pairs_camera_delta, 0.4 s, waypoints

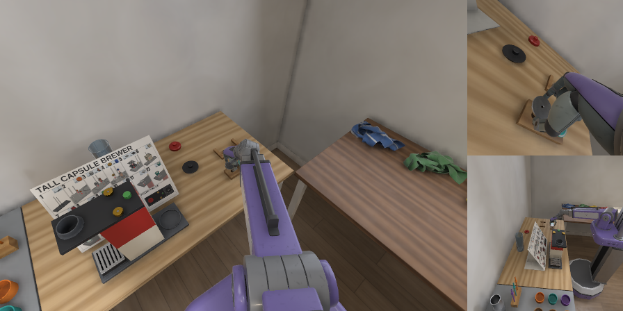R -17 44 1061, 0 66 75, -56 -63 54, 21, tips 15 17 122, 15 75 123, 7 32 72, -8 29 66, -16 30 57. Base. Camera 894, 0 -66 -75

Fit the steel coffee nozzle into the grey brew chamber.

position x=-79 y=-22 z=-58 rotation rx=+0.0 ry=-6.5 rz=-7.2 grip=-15 thumb thumb_x=+0 thumb_y=+9 thumb_z=-1 index index_x=+1 index_y=-10 index_z=-1 middle middle_x=+0 middle_y=+1 middle_z=-2 ring ring_x=+0 ring_y=+0 ring_z=-3 little little_x=+0 little_y=+1 little_z=+0 | base forward=+0 left=+0 turn_left=+0.0
